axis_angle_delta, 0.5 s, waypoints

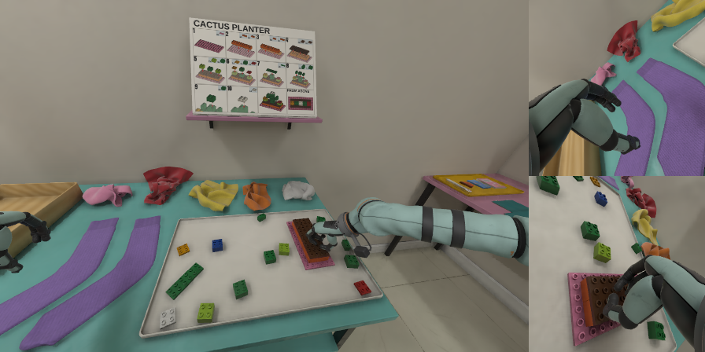R 506 -299 50, 0 0 -100, 77 64 0, 1, tips 15 29 89, 15 50 91, 5 36 57. L 522 335 187, 0 0 -100, -100 -8 0, 53, tips 13 -6 104, 18 -72 106, 3 -72 105. Base. Head -15 18. Camera 208 -25 503, 83 -24 -51, -25 -97 6

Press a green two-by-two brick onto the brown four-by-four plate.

right position: 0.2 0.2 1.0; rotation: -0.34 0.91 0.26 0.1; gripper: 0.3; thumb: 0.0 -0.1 0.1; index: 0.0 0.1 0.0; middle: 0.0 0.0 0.5
left position: 0.0 0.1 -0.1; gripper: 5.3; thumb: 0.0 -0.1 0.0; index: 0.0 -0.1 0.0; middle: 0.0 0.0 0.0
base: 0.0 0.0 0.0
head: 0.0 0.1
